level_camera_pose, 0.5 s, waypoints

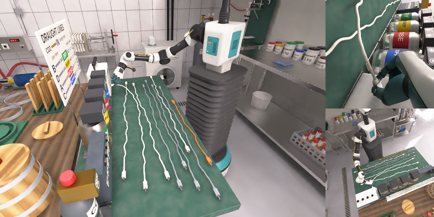R -387 560 1175, -64 74 -19, 28 0 -96, 4, tips 15 34 124, 16 60 126, 7 45 63, -10 43 56, -22 42 51. Base. Camera 1444, 0 56 83, 100 1 0
R403640544436574481528500404004t500500500i500500500m500500500r500500500l500500500 B500500500

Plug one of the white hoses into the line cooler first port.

R399640543437574477535501406000t504532485i506465481l501500500
